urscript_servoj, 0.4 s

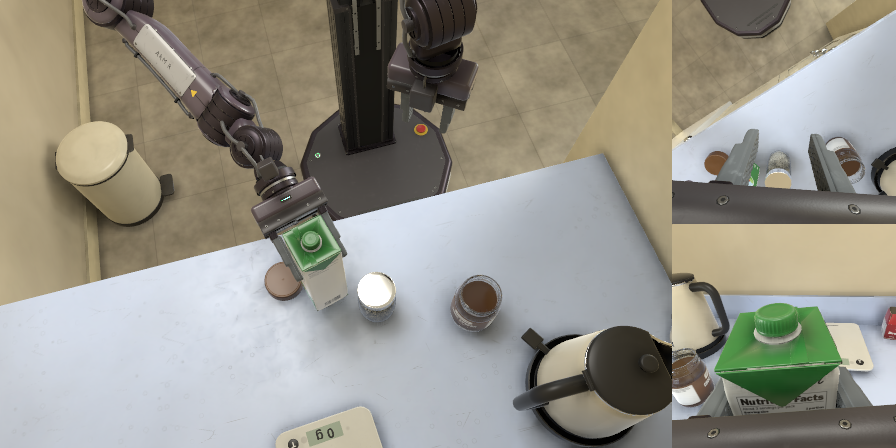R joints 15 60 -37 106 4 -17 -121, 634 -257 204, 93 25 -26, 26 -97 0, 66. L joints 124 -1 -115 80 -70 37 -46, 491 -48 302, 0 0 -100, 60 80 0, 47. Torso joints 886. Camera 939 -244 1001, -41 3 -91, 24 97 -7
servoj([0.2561, 1.0512, -0.6489, 1.8483, 0.0767, -0.2999, -2.1117]) # right
rq_move(101) # right
servoj([2.1592, -0.0194, -2.0059, 1.4048, -1.2266, 0.6475, -0.8052]) # left
rq_move(146) # left
set_torso([0.886])

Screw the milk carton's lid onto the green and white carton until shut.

servoj([0.4862, 0.7757, -0.6915, 1.5509, 0.1144, -0.4751, -2.2160]) # right
rq_move(110) # right
servoj([2.1653, -0.0172, -2.0076, 1.4153, -1.2201, 0.6475, -0.7691]) # left
